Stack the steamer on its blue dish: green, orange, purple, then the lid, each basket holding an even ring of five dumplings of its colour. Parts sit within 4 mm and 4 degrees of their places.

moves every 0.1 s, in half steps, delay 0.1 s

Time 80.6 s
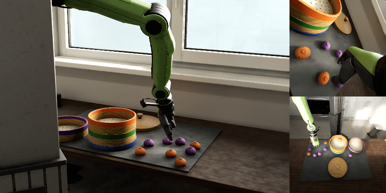C516 R528651618522594476497525597032t515515624i515579625m506544574r490540566e507534577

R537502400506512537500
R522500406507512533500
R513500419510510528500
R504504445510508519500
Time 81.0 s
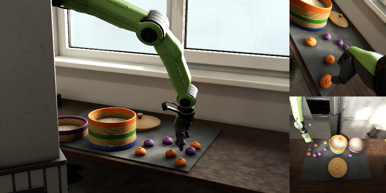C516 R535652599496598480499520598032t515515624i515579625m506544574r490540566e504541567

R499508468510506512500
R496508487506504505500
R497506494504502502500
hold
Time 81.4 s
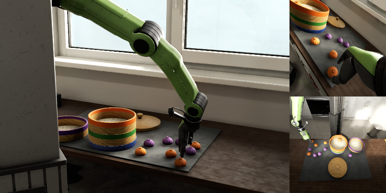C516 R534654593488598486502514599032t515515624i515579625m506544574r490540566e501546565

hold
hold
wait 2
R499498502
hold
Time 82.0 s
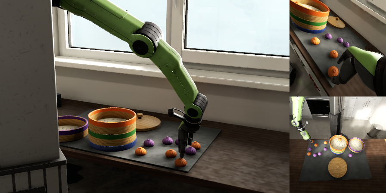C516 R534654593488598487502514599032t515515624i515579625m506544574r490540566e501546565

hold
hold
R500508500503502499500
R500518500505504496500
R498528499505504494500
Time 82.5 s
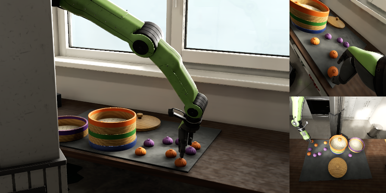C516 R534654593488598487502513599032t515515624i515579625m506544574r490540566e500547565

R498530499505504491500
R496526498504502493500
R498520499503502495500t500505500i500496500
R498512499502502496500t500511500i500489500
